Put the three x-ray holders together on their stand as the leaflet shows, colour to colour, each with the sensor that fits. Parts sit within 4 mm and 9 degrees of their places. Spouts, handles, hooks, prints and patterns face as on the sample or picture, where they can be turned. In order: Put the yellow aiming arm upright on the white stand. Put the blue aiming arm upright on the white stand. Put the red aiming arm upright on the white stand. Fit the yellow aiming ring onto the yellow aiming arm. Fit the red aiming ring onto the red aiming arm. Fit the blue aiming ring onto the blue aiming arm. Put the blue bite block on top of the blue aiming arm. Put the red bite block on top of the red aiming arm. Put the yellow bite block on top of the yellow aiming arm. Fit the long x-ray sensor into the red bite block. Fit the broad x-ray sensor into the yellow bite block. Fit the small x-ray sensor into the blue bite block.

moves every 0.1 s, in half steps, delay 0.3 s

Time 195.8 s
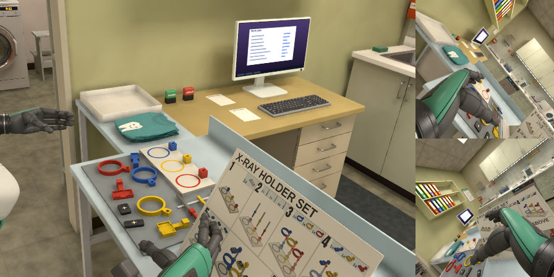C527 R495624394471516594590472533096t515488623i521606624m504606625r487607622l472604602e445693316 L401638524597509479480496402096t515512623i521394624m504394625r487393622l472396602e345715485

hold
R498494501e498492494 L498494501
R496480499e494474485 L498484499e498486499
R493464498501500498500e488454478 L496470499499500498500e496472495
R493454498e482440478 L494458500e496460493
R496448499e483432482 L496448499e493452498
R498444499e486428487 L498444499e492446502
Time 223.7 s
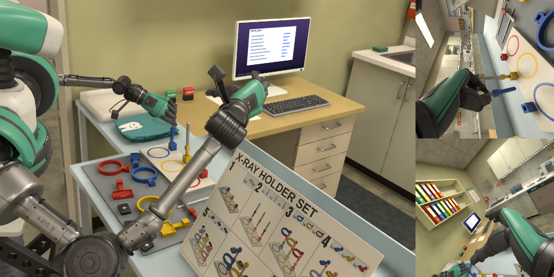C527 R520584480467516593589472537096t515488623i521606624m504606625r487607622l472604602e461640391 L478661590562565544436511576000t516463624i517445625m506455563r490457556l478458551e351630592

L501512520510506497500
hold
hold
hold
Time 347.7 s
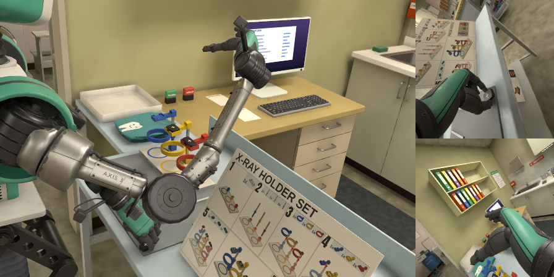C527 R513569521435517574569472567096t515488623i521606624m504606625r487607622l472604602e489621415 L472695467522594527420502559011t514473625i515438626m506457574r490460566l478461560e399646542

Lm500500497r500500497
Lm500500497r500499498l500499498
hold
L500490500
L500470500
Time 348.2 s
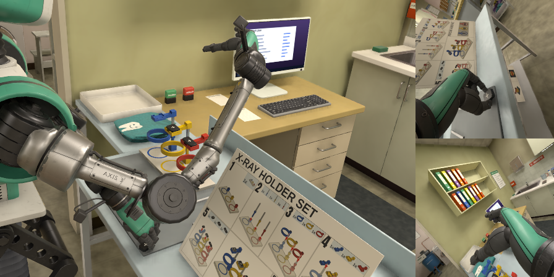C527 R513569521435517574569472567096t515488623i521606624m504606625r487607622l472604602e489621415 L472695467522594527420502559010t514473624i516438625m506456569r490460561l479460556e399646542

L500446506499502498500t501494499i501505499m500500499r500499499
L498428517e510472528
L498420538500504500500t500494499
L496420561500506500500
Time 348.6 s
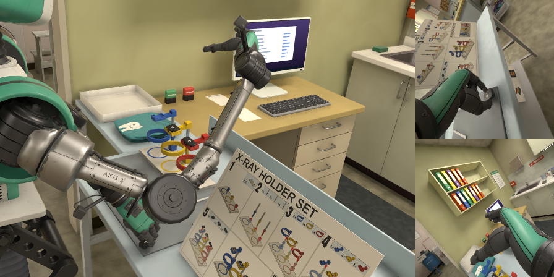C527 R513569521435516574569472567096t515488623i521606624m504606625r487607622l472604602e489621415 L472691468523594527420502560010t515472624i515438625m506456568r490459561l479460555e400645543

L495428580500508500500
L494436591500508500500
L494444597502508499500
L495450601502506499500
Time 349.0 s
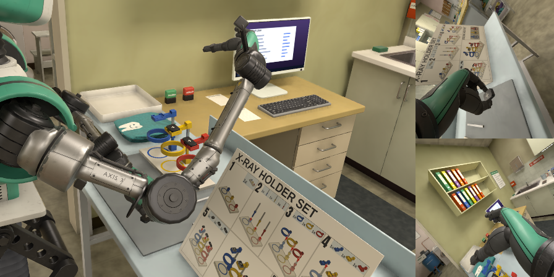C527 R513569521435516574569472567096t515488623i521606624m504606625r487607622l472604602e489621415 L471675477525593526422503562010t514472624i516438626m506456567r490458560l479460555e400639551

L495456603500506500500i500506498
L493460604500508500500i500505498
L494466605500508500500t501494499
L494468607500508500500i501505499m500500501
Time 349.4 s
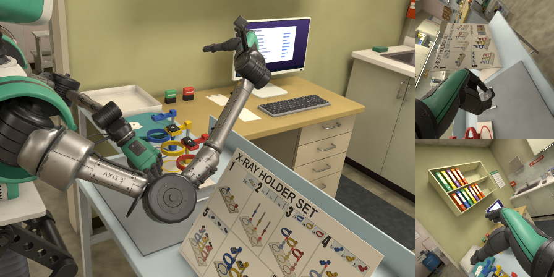C527 R513569521435516574569472567096t515488623i521606624m504606625r487607622l472604602e489621415 L470664497527593525426503567010t514472624i516438626m506456567r490458560l479460555e390629566

L495472609500508500500e432448533
L495472609500510500500
L493476610500510500500
L492478608500508500500
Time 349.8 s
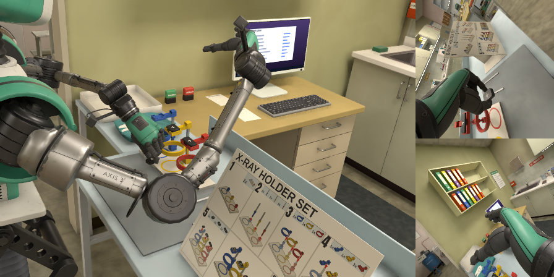C527 R513569521435516574569472567096t515488623i521606624m504606625r487607622l472604602e489621415 L469656520529593524430503571010t515472625i515437625m506456568r490458560l479460555e375619577

L493480610502508499500
L493482610502508499500
L493486610500508500500
L495488609500508500500
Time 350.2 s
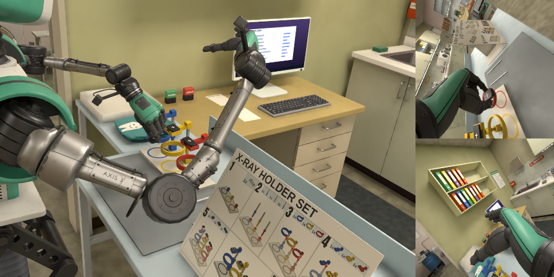C527 R513569521435517574569472567096t515488623i521606624m504606625r487607622l472604602e489621415 L467651542530593522435504576010t515472625i516437626m506456568r490458560l479460555e362610581

L495490611500508500500
L493492612500508500500
L494498605501508498500
L494502593501506498500e511498501
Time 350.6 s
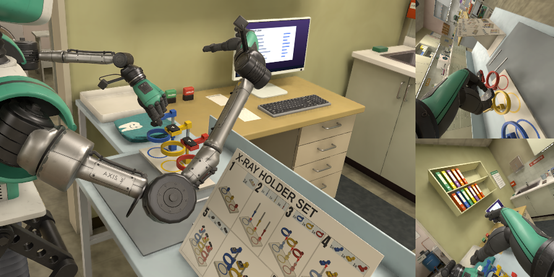C527 R513569521435517574569472567096t515488623i521606624m504606625r487607622l472604602e489621415 L466649566532593520439504580010t515472625i516437626m506456568r490458560l479460555e356607581

L495508574502504499500e515498502
L496514553502504501500
L498518530
L499508513500500500500
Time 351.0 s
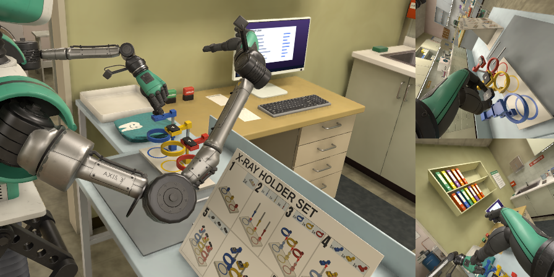C527 R513569521435517574569472567096t515488623i521606624m504606625r487607622l472604602e489621415 L465648587534592518444505582010t515472625i516437626m506456568r490458560l479460555e357608581

hold
hold
hold
L500500500
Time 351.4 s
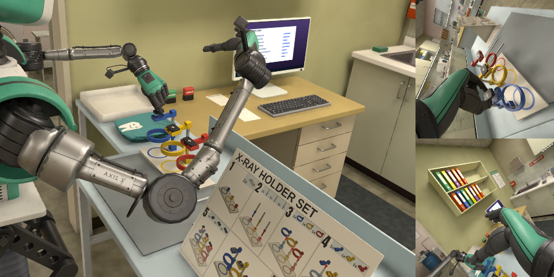C527 R513569521435517574569472567096t515488623i521606624m504606625r487607622l472604602e489621415 L465651593534592518445504583010t515472625i516437626m506456568r490458560l479460555e359608581

hold
L500506500501502498500
L499512502501504498500
L499514502
L500510500
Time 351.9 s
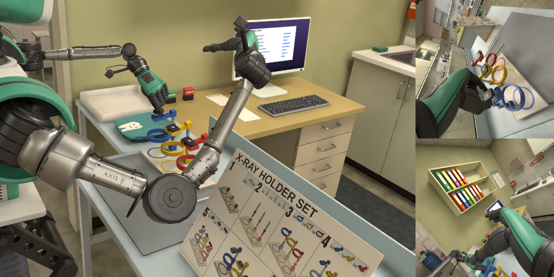C527 R513569521435517574569472567096t515488623i521606624m504606625r487607622l472604602e489621415 L465651593534592518445504583010t515472625i516437626m506456568r490458560l479460555e359608581

L499508498
L500506500
L500504500
hold
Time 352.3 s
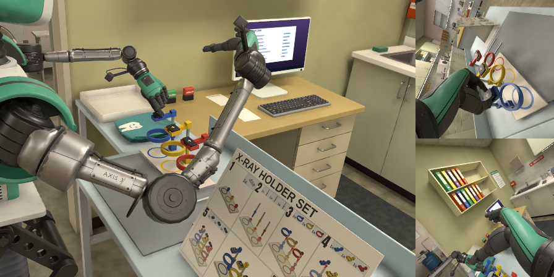C527 R513569521435517574569472567096t515488623i521606624m504606625r487607622l472604602e489621415 L465653593535592518446504584010t515472625i516437626m506456568r490458560l479460555e359609581

L500502500
hold
hold
hold
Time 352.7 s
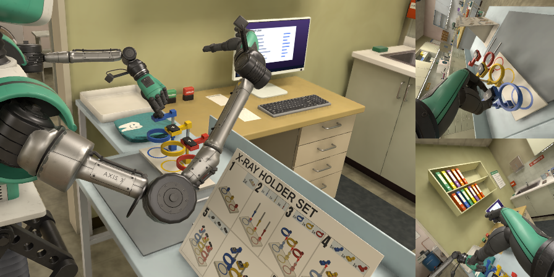C527 R513569521435517574569472567096t515488623i521606624m504606625r487607622l472604602e489621415 L465654593535592518446504584010t515472625i516437626m506456568r490458560l479460555e359610581

L500498500t500498499i500503499
L500496500t500499500i500501500
L500494500t500501500i500499500
L499492498t500501500i500498500
L499484498t500502500i500498500
L497478503t500503500i500497500
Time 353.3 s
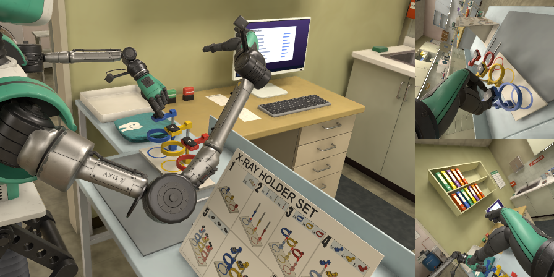C527 R513569521435517574569472567096t515488623i521606624m504606625r487607622l472604602e489621415 L465654593535592518446504584011t514473625i515437626m506456568r490458560l479460555e359610581

L488484516t501505500i500493500m500500502r500500502l500500502
L478494527t501503500m500501503l500501503
L480500524m500501504r500500503
L486504516i499499500m500500502l501501503
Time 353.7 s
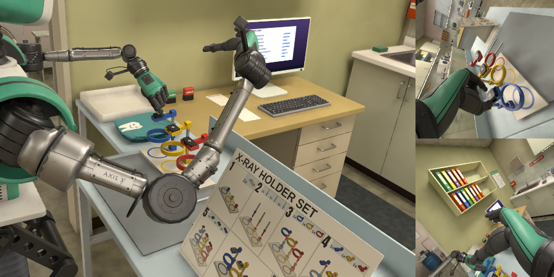C527 R513569521435517574569472567096t515488623i521606624m504606625r487607622l472604602e489621415 L465652593535592518446504584014t514475625i516434626m506456568r490458560l479460555e359609581

L494508508m500499503r500500502l500500502
L499512502r500500502l500500501
L500520500
L500526500r500501501
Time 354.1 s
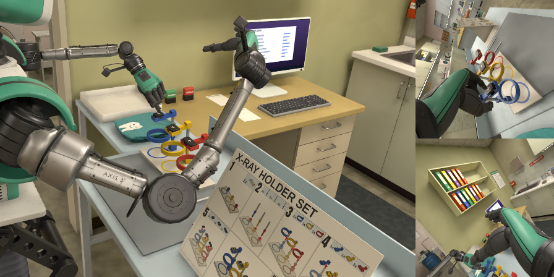C527 R513569521435517574569472567096t515488623i521606624m504606625r487607622l472604602e489621415 L461651598536592518446504584020t515478625i515429626m506457572r490458563l479461558e357608581

L500524500
L498528501r500501501
L501528502i501500500
L501528504501502504500
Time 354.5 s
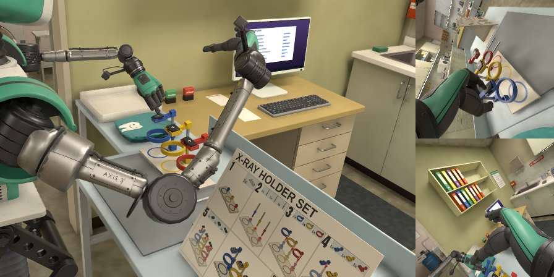C527 R513569521435517574569472567096t515488623i521606624m504606625r487607622l472604602e489621415 L461654598536592518446505584020t515478625i515429625m507456574r490459565l478461559e357609581

Li501499500
L499524504
L499506502
L501490502i502499502e501486502
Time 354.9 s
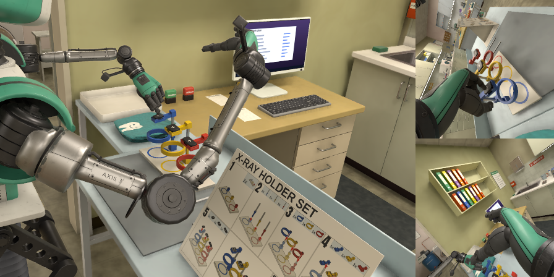C527 R513568520435516574569472567096t515488623i521606624m504606625r487607622l472604602e489621415 L461654597538591517447507584020t515478625i514430625m507456574r490460566l478461559e357610581

L502482501
L500478500
L498486499i499501500
Li499501499
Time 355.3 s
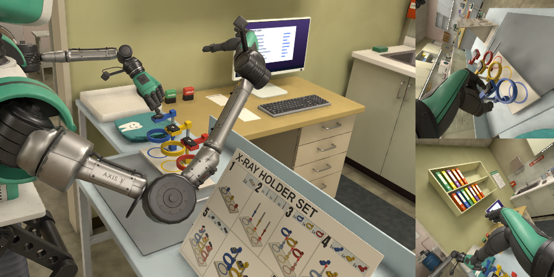C527 R513569521435517574569472567096t515488623i521606624m504606625r487607622l472604602e489621415 L461654598536592517447506585021t515478625i515428625m507456574r490460566l478461559e357609581

hold
hold
L500482500t500502500i500497500
L499460496t500508500i500492500
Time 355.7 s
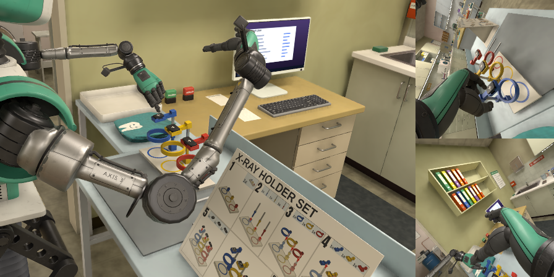C527 R513569521435516574569472567096t515488623i521606624m504606625r487607622l472604602e489621415 L461651598536592518447505585020t515478625i515429626m507456574r490460566l478461559e357608581

L492442488t500513500i500487500
L484434473t500510500
L475434455
L467438439
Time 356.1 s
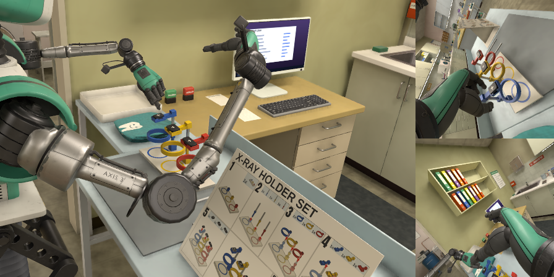C527 R513569521435517574569472567096t515488623i521606624m504606625r487607622l472604602e489621415 L461647598536592518447504585025t515481625i515425625m507456574r490460566l478461559e357607581

L459450428
L456462423
L456480425
L463490433
